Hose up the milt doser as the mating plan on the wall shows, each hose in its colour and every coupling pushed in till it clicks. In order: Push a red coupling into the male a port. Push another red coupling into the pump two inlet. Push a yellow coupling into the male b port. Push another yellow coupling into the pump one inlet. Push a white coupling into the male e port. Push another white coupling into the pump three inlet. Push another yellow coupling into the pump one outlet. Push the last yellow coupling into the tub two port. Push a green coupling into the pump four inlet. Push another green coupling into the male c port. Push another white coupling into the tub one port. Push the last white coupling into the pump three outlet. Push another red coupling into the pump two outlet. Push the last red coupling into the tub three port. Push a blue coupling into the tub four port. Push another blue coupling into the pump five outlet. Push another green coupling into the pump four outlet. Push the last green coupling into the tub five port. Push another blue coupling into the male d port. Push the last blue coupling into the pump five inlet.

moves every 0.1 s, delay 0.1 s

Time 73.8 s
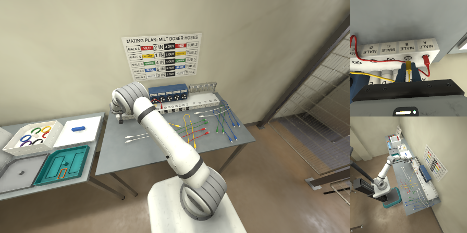C547 R400670420485576563403500477014e462567333 E483547

R501498500
hold
R500499500
hold
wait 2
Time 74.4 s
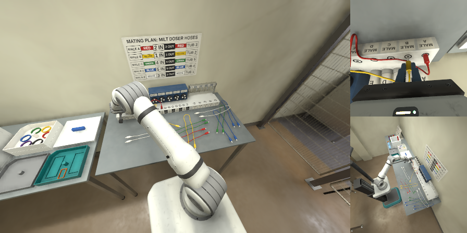C547 R400669420485576563403500477014e462566333 E483547

R501495500503500501500
R501491500506500501500
R500493499505500501500
R499499499
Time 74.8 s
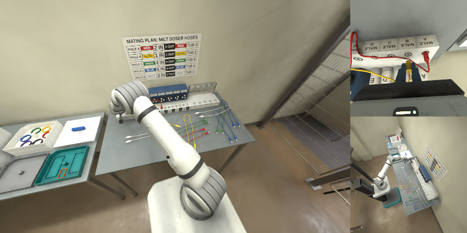C547 R401667420484573566403500477014e462565332 E483547

hold
hold
hold
R500504500
R500509501
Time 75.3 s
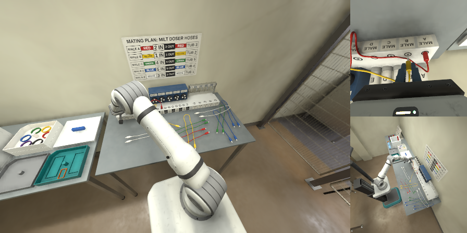C547 R401667420484572567403500477014e462565332 E483547

R500510501
R500507500
R500506500
R500507500
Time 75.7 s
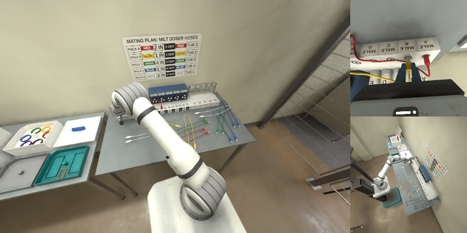C547 R400671420484572567403500477014e461567333 E483547

R500508500
R500508500
R501507500
R501507500499500499500
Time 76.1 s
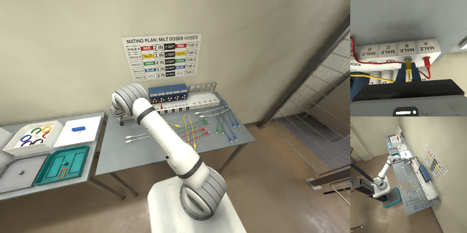C547 R400672420484572568403500477014e461568333 E483547

hold
hold
R501508500
R501510499498500499500
R501513499
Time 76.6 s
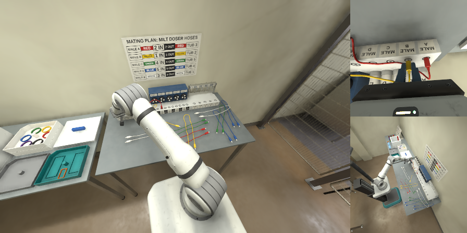C547 R400672420484571568403500477014e460568334 E483547

R501515499
R501516499497500499500
R501513499
hold
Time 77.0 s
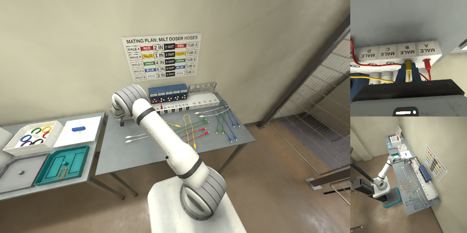C547 R400673421484571568403500477014e460569334 E483547

hold
R501505499498500499500
R500497500499500500500
R500496500
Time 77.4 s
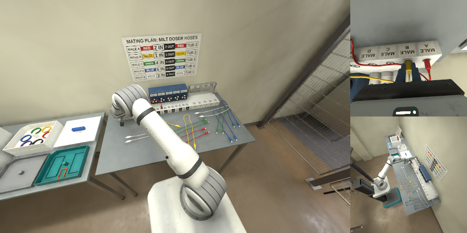C547 R400673420485572568403501477014e460569333 E483547

R500496500500500501500
hold
hold
R500499500
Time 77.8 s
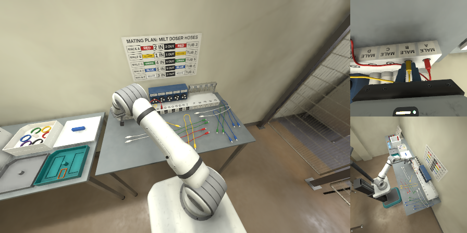C547 R401673420484572567403500477014e461568333 E483547

R500502500501500500510
R500503500501500500508
hold
hold
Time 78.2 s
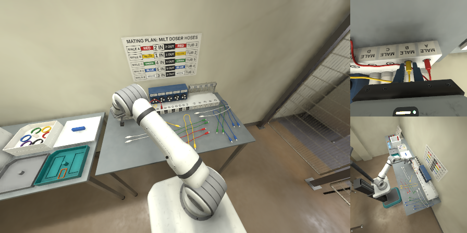C547 R400674420484572568403500477022e460569333 E483547

R501499497
R502491490
R504479481500500500506
R508463474500499500500
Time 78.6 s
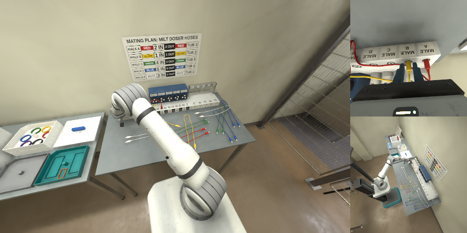C547 R401672418484572568403500477022e461568332 E483547

R513453470500497501500
R525452470500494501500
R537458472498489501500
R548470478494480501500
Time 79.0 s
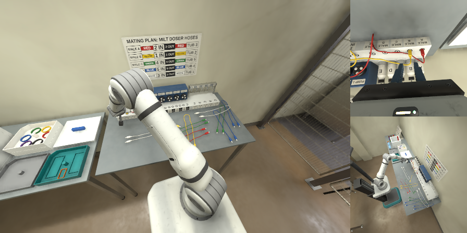C547 R406656407480571567404499473028e469550323 E483547

R552482484490474500500
R542494489490479499500
R525499495494488500500
R513502498497493500500
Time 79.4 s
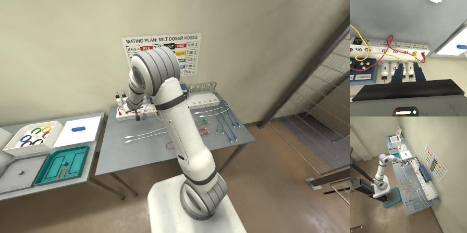C547 R425646400461578550417493445028e488535319 E483547

R512502499498494501500
R514501498498494501500
R513501498498494501500
R513501498498494501500
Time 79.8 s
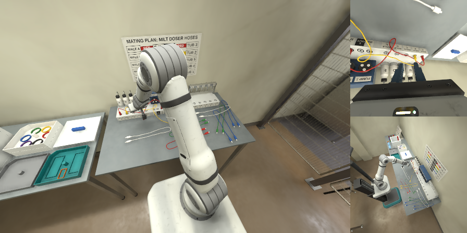C547 R430647399457579544421491439028e493534320 E483547

R513501498498494501500
R513500498497494500500
R512500498497494500500
R519502498495491499500
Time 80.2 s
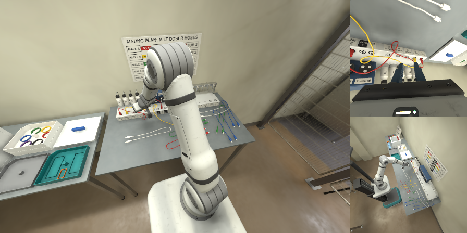C547 R435647399453580537427488433028e496533322 E483547

R530505497491487496500
R539506497488484494500
R542508497487483489500
R545511496485481482500
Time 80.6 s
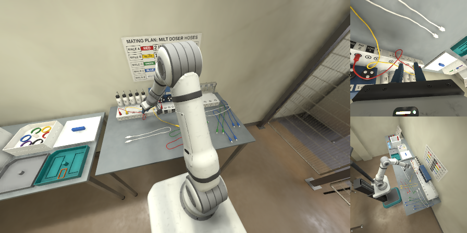C547 R448649397452586516441482422028e502533325 E483547

R546513497485481475500
R544513499487483471500
R538512499490485469500
R533512499492487467500
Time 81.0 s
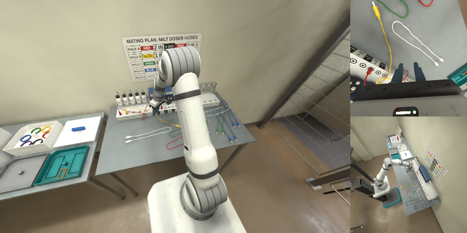C547 R464653396478597492455482413028e503538333 E483547

R530512500495488466500
R528512501497489465500
R529514501498490465500
R531518500498491465500
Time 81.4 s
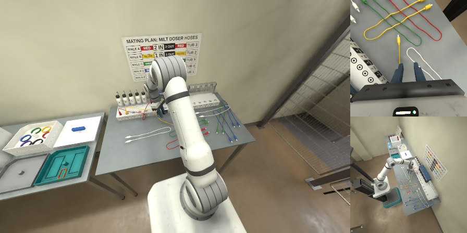C547 R480658397532593484466496406028e495546339 E483547

R533525500497494469500
R534534500495498478500
R528536500495501487500
R517530500496502494500
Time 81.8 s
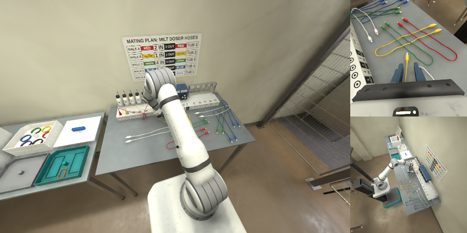C547 R494669397565574482472502404028e486559347 E483547

R505518500
hold
hold
R500500499
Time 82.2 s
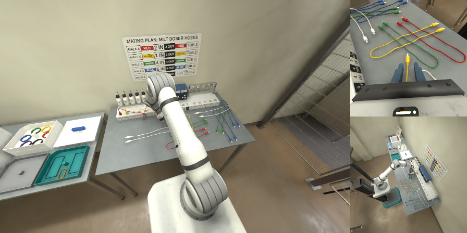C547 R496676397567571480471500404028e486567352 E483547

hold
R504501499
R510503498500501500500
R517508497500502500500
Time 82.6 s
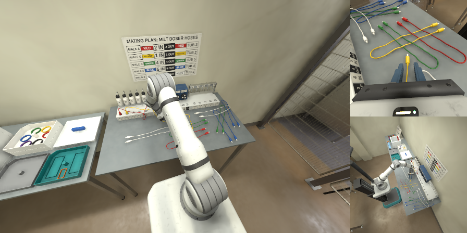C547 R497676397567571480471500404028e486567352 E483547

R520513497500503500500
R518517497500503500500
R512520497500503500500
R505518498
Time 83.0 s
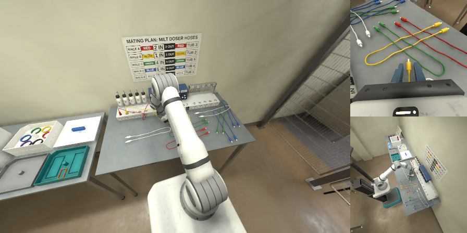C547 R504682396566571477467500406028e489568354 E483547

R501514500
R500508500
hold
hold
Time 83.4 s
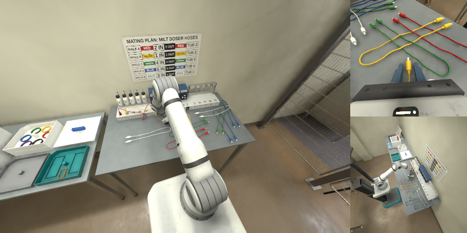C547 R505687396566571476466500406027e489572357 E483547

R501503500500500500473
hold
hold
R501503500
hold
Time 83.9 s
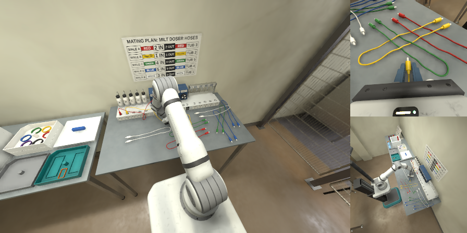C547 R505687396566571476466500406014e489572357 E483547

hold
hold
hold
R500489502502499501500
R498475502504500503500
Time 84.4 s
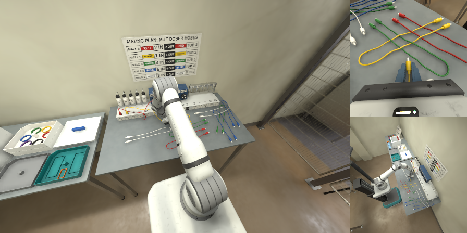C547 R505687395566571476466500406014e489572357 E483547

R493463502507504512500
R488461502510509521500
R486467504512513528500
R484475504512515530500
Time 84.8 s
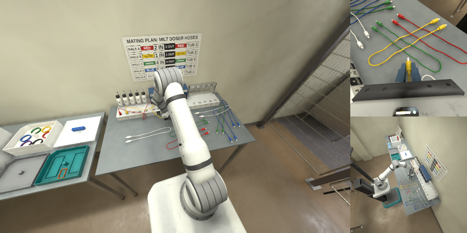C547 R502674396553582480461503408014e495558349 E483547

R482479506513515530500
R479481507515516529500
R475482509517517528500
R472482511519517526500
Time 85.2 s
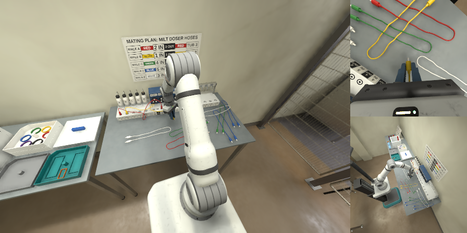C547 R495665398511599491441499419014e507542339 E483547

R468483515521518523500
R466484517522520521500
R462487521524522516500
R461489524524523511500
